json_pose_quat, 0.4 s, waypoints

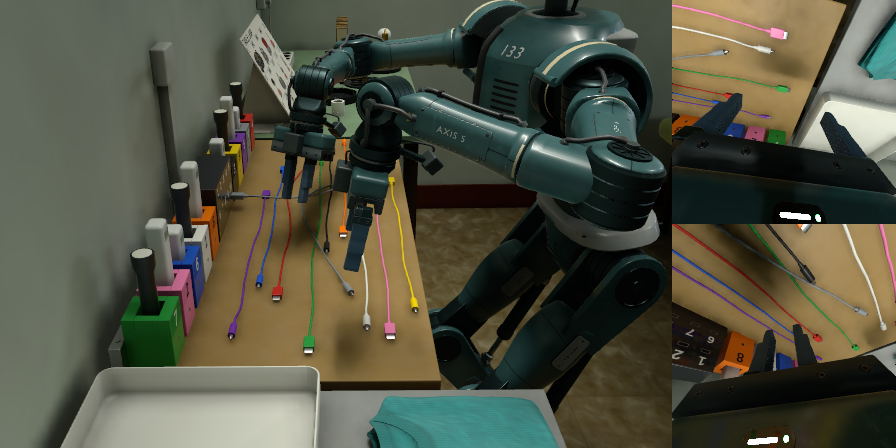R 494 -10 113, 22 27 -94, -78 62 -1, 26. L 428 328 180, 21 -3 -98, 14 99 0, 110. Base. Camera 541 1215 638, -9 -90 -43, -99 11 -2
{"right": {"position": [0.494, -0.010, 0.113], "rotation": [0.160, -0.429, 0.886, 0.073], "gripper": 0.026}, "left": {"position": [0.428, 0.328, 0.180], "rotation": [0.106, 0.072, 0.992, -0.007], "gripper": 0.110}, "base": [0.000, 0.000, 0.000]}

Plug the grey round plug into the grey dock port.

{"right": {"position": [0.457, 0.078, 0.099], "rotation": [0.139, -0.615, 0.769, 0.106]}}
